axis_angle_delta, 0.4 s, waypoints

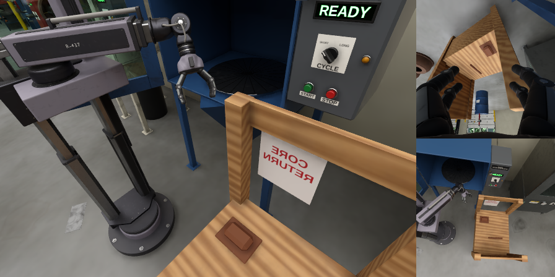R 456 330 1065, 43 -24 -87, 49 87 0, 95, tips 18 -55 146, 18 55 147, -18 55 147, -18 -55 147. Camera 993 -99 1448, -58 49 -65, 70 70 -10

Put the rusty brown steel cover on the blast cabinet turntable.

position: 6.5 -7.7 -0.1; rotation: -0.06 0.22 -0.97 3.1; thumb: 0.0 0.0 0.0; index: 0.0 0.0 0.0; middle: 0.0 0.0 0.0; ring: 0.0 0.0 0.0
